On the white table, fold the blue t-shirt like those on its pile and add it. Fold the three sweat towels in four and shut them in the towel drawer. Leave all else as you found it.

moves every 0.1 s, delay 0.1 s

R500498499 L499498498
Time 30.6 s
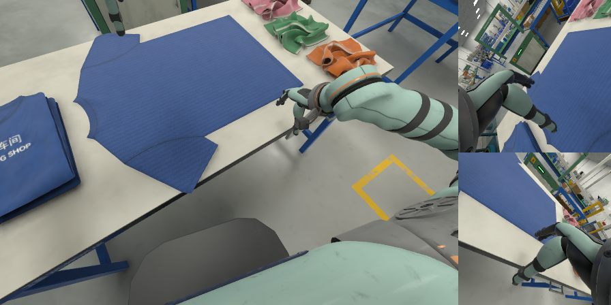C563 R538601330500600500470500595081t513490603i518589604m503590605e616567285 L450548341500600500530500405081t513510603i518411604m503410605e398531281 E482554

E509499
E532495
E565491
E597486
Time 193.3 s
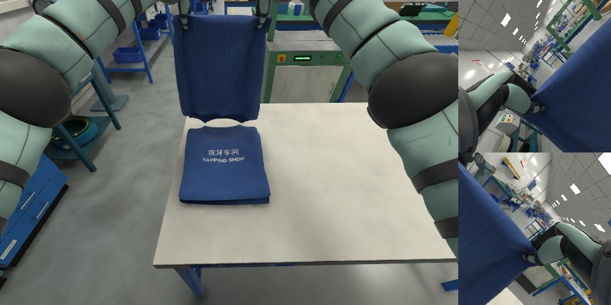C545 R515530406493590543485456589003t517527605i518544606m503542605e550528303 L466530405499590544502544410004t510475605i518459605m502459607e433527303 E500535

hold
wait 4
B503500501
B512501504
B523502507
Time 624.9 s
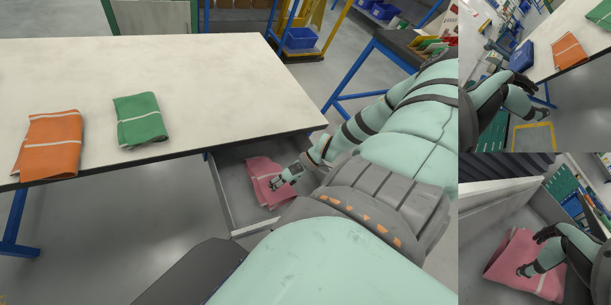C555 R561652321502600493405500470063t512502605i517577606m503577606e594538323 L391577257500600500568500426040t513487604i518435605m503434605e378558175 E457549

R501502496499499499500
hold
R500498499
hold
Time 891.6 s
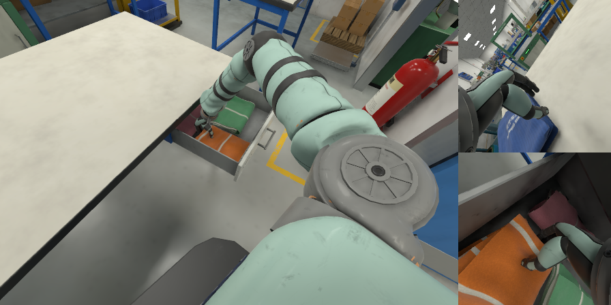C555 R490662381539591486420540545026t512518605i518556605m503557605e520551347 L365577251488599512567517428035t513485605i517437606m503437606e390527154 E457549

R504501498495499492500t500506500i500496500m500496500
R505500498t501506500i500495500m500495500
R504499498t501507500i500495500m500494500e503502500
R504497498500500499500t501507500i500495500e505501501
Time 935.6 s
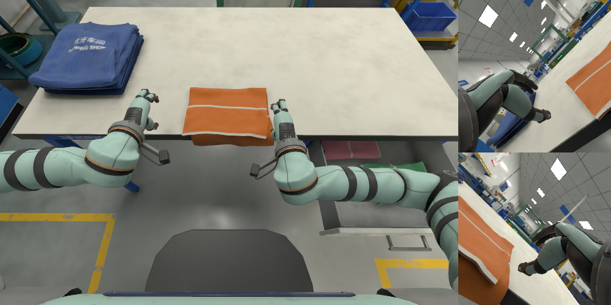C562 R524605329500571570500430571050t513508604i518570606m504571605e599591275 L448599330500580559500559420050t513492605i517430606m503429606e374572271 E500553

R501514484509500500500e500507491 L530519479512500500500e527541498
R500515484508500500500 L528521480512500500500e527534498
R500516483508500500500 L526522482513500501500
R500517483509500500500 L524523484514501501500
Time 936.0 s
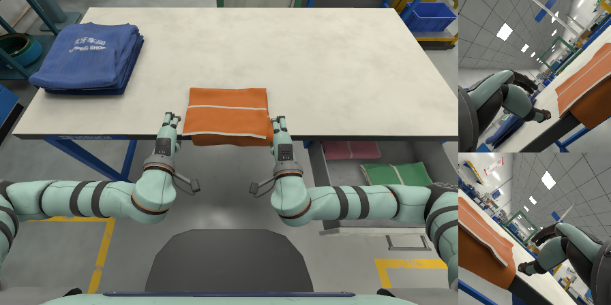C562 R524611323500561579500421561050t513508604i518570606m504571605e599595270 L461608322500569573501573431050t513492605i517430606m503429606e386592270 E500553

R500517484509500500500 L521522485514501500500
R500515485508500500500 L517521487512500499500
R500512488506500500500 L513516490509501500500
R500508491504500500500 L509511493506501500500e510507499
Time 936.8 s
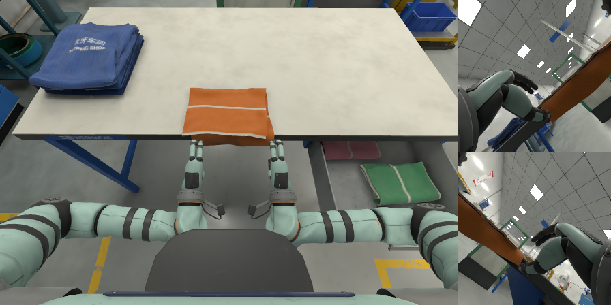C562 R524621314500547588500412547050t513508604i518570606m504571605e597602262 L473621314500547588500588453050t513492605i517430606m503429606e400606266 E500553

L499498499
hold
R499498500
hold
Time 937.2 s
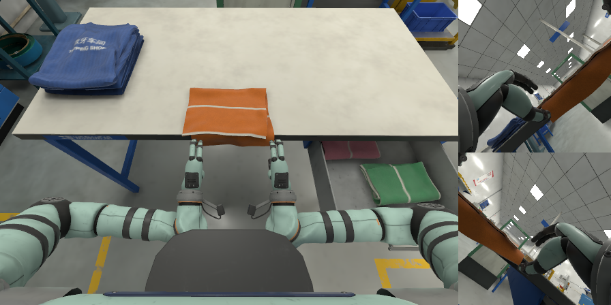C562 R524621314500547588500412547050t513508604i518570606m504571605e597602262 L473621314500547588500588453050t513492605i517430606m503429606e400606266 E500553

hold
hold
R500500500t500496500i500504500m500504500 L499501500501500500500t500505500i500495500m500495500
R500501502501500500500 L499505501503500500500t500508500i500492500m500492500
R501502504 L498508503505500500500
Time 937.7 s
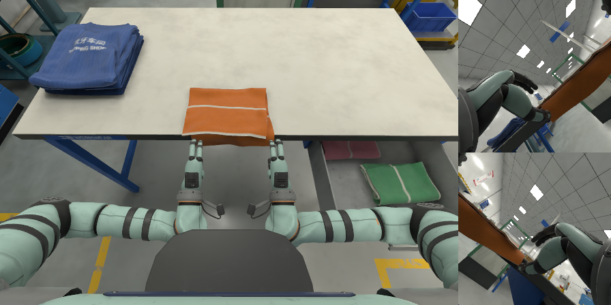C562 R524621314500547588500412547051t513507604i518571606m504571605e596602263 L473621314500546589500589454052t513493605i518429606m503428606e400606266 E500553

R502503506501500500500 L497509504506500500500
R501504507502500500500e499498507 L497509505507500500500
R501503507502500500500 L497508507507500500500
R501503508502500500500 L497506508507500500500
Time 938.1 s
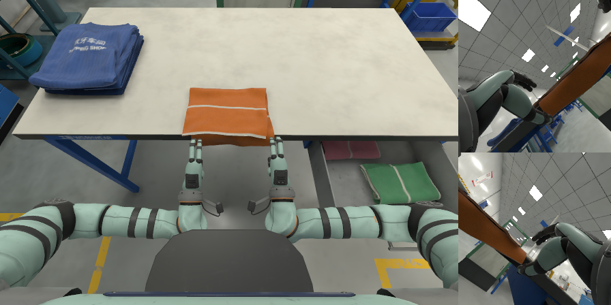C562 R525623317500545589500411545058t513504604i518574606m503574605e596602264 L472625317500538593500593462065t513499605i518422606m503421606e401607265 E500553

R500503508503500500500 L497504507508500500500
R500502508503500500500 L498503508508500500500
R500501508502500500500 L498502509507500500500
R500501510502500500500 L498502511506500500500
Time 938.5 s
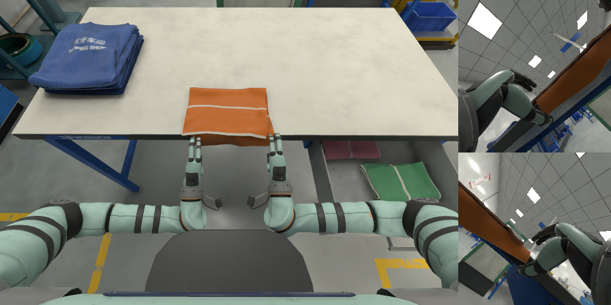C562 R525625321500541591500409541058t513504604i518574606m503574605e595602265 L471628321500527596500596473066t513500605i518422606m503421606e403608265 E500553

R500500511502500500500 L499501513506500500500
R500499511502500500500 L500499515504500500500e507497510
R500498512 L500498515
R500498511501500500500 L500498512501500500500
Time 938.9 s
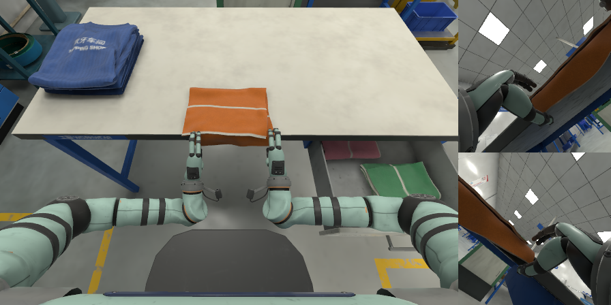C562 R525625326500538592500408538058t513504604i518574606m503574605e593602267 L470628327500518598500598482066t513500605i518422606m503421606e406608268 E500553

R500499507 L500498509
R500499503 L500498505
hold
hold
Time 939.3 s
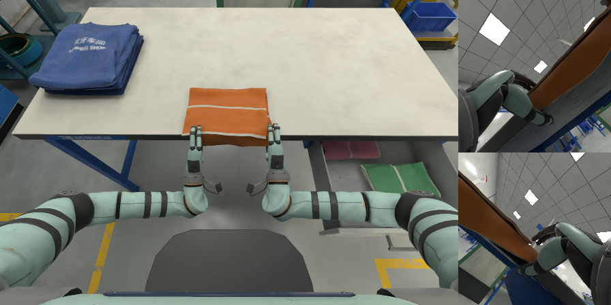C562 R525625330500538593500407538058t513504604i518574606m503574605e592601269 L470628331500517599500599483066t513500605i518422606m503421606e407607270 E500553

hold
R500498498t500506500i500497500m500494500 L500497498499500500500t500495500i500504500m500505500
R500498497t500511500i500491500m500489500 L500496498498500500500t500489500i500509500m500511500
R500498497t500506500i500490500m500493500 L500496496497500500500t500488500i500510500m500512500
R500498497t500504500i500496500m500495500 L499497494497500500500t500489500i500510500m500511500
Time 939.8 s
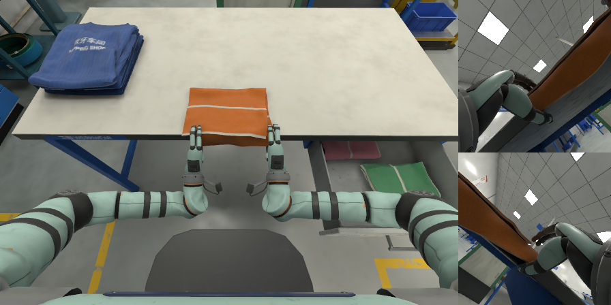C562 R525625330500538593500407538050t513508605i518571606m503570605e593601269 L470628331500519598500598481058t513496605i518425606m503426606e406607270 E500553

R500498497t500503500i500496500m500497500 L499496493498500500500t500497500i500503500m500506500
R500498497t500504499i500497499 L500496493498500500500t500497500i500505500
R500498497t500501500i500498500 L500496493497500500500i500503499m500502499
R501497497t500502500i500497500m500499500 L500495493497500500500t500491499i500508499m500504499
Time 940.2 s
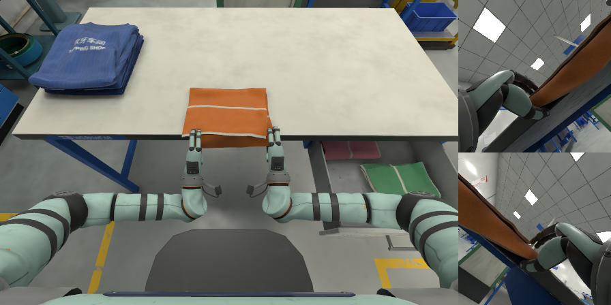C562 R525625329500538593500407538038t513514604i518564606m504564605e593601268 L470627328500523597500597477040t513487605i517434606m503436606e404606269 E500553

R501495497i500501500m500500499e501497504 L500494494498500500500t501485497i500510498m500507498
R500494498t500501500m500501500 L500493495498500500500t501488498
R499495499i500501500m500501500 L500492496498500500500t500494499
R500494498 L500491497498500500500t500501501i500501501m500503501
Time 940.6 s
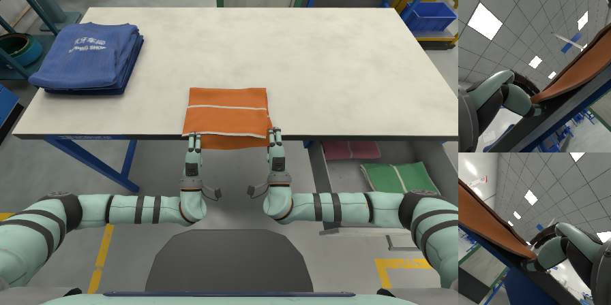C562 R525624328500538593500407538036t513515604i518563605m504563605e594601269 L470625326500528596500596472020t513475603i517444604m503442604e402605269 E500553

R500494498 L500491499498500500500t499511502i500492502m500494502
R500494498 L500492500498500500500
hold
Li500497500
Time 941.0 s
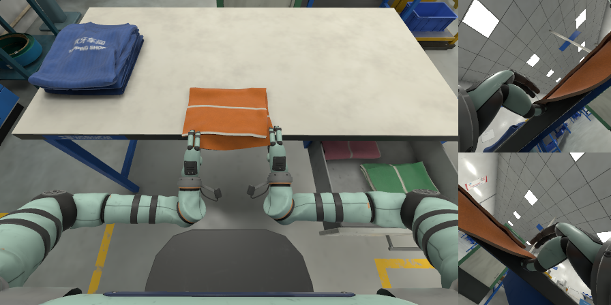C562 R525622327500538593500407538036t513515604i518564606m504564605e594600269 L470622326500531595499595469032t513483605i517438606m503438606e401604269 E500553

hold
Rt500504500i500495500m500496500 L500499499500500500500t500493500i500506500m500505500
R500499498t500505500i500494500m500495500 L500500498499500500500t500493500m500506500
R500500497i500494500m500495500 Li500506500m500506500
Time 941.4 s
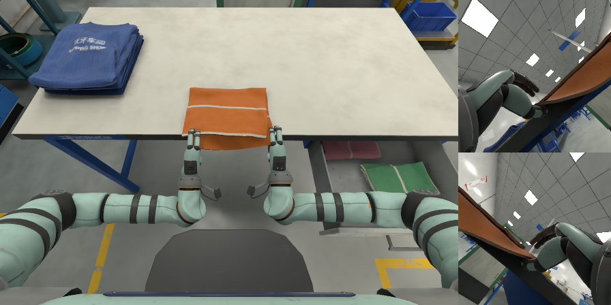C562 R525622327500538593500407538033t513517604i518561606m504562605e594600269 L470622325500532595499595468031t513482605i517439606m503439606e401604269 E500553

R500500497t500504500i500494500m500495500 L500500497t500495500i500507500m500506500
R500500498t500504500i500494500m500495500 L500501497t500495500i500507500m500506500
R500500498i500494500m500495500 Li500507500m500506500
R500501498t500504500i500493500m500495500 L500500498t500495500i500507500m500506500
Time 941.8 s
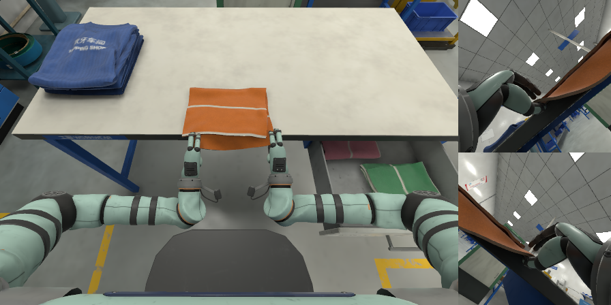C562 R525622327500538593500407538021t513521604i518554606m504556605e594600268 L470623325500532595499595468016t513475605i517447606m503446606e401604269 E500553

R500501498t500504500i500493500m500495500 L500501497t500495500i500507500m500506500
R499501498t500504500i500493500m500495500 L499502498t500495499i500507499m500506499
R499501498t500504500i500493499m500495500 L499501498t500495500i500508499m500507500
R500501498t499504500i500493499m500495500 L500501498t500495500i500507499m500506500
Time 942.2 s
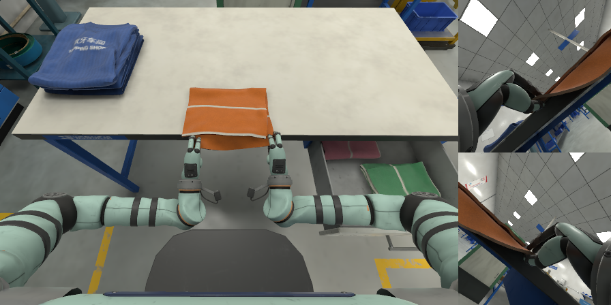C562 R525623326500538593500407538010t513526604i518546606m504550605e594601268 L470624324500532595500595468004t513470604i518455606m503453606e401605268 E500553

R500501498t499505500i500493499m500495500 L500501499m500506500
R500501498t500505500m500495500 L500500499t500493499i500506498m500506499
Rt500505500i500496499m500495500 Lt500493498m501503498
R500500499t500507500m500494500 L500499499t501486496i499509497m501504498
